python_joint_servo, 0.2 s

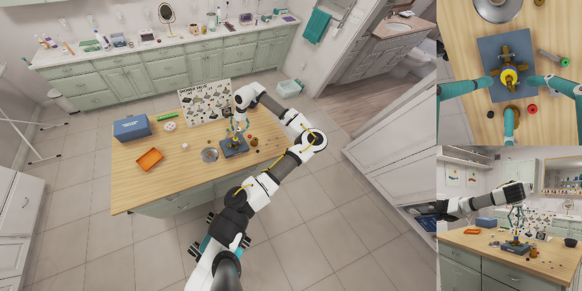R joints 61 121 -53 98 -73 95 -117, 248 -619 1074, 0 0 -100, 19 -98 0, 56, tips 0 -34 200, 30 17 199, -30 17 199. Torso joints 327. Base. Head -59 58. Camera 56 -70 1838, 27 -45 -85, -85 -52 0
arm.servo_j([1.056, 2.111, -0.928, 1.714, -1.276, 1.662, -2.050])
arm.gripper.move(0.056)
arm.move_thumb(0.000, -0.034, 0.200)
arm.move_index(0.030, 0.017, 0.199)
arm.move_middle(-0.030, 0.017, 0.199)
torso.move(0.327)
base.move(0.000, 0.000, 0.000)
head.move(-1.025, 1.014)

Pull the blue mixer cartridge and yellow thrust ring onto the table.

arm.servo_j([1.079, 2.110, -1.058, 1.759, -1.299, 1.545, -2.032])
arm.move_index(0.029, 0.017, 0.199)
arm.move_middle(-0.030, 0.017, 0.200)
